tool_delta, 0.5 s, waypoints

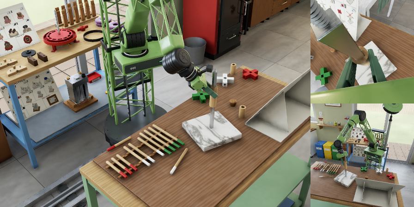R 229 924 1352, 71 71 1, 1 0 -100, 28. Base. Camera 1972, -2 58 81, 100 4 0

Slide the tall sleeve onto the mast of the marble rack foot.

R425500576500500500472 B500500500
